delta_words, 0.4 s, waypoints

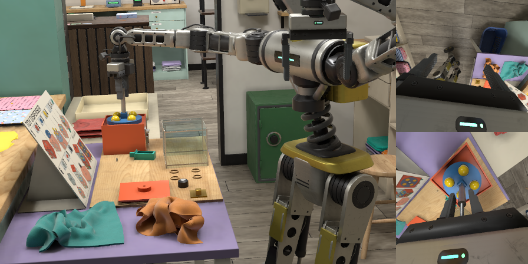R -286 488 2252, 0 100 0, 40 0 91, 30. L 234 253 1307, 0 100 0, -100 0 7, 110. Base. Camera 697, -1 27 96, 100 4 0

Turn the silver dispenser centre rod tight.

R right 0 tipaway 1 ccw 54 B500500500
